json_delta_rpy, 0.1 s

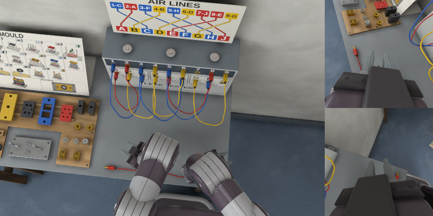R 349 -122 136, 36 -60 -72, -88 -47 -6, 27. L 350 261 122, 35 62 -70, 88 -47 2, 27. Base. Camera 137 97 1487, 28 3 -96, 11 -99 0

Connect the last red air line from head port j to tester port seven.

{"right": {"position": {"x": -7.2, "y": 3.0, "z": -11.2}, "rotation": {"roll": -0.8, "pitch": 0.4, "yaw": -3.7}}, "left": {"position": {"x": -8.2, "y": 9.4, "z": -7.5}, "rotation": {"roll": 0.3, "pitch": 0.1, "yaw": 3.9}}}
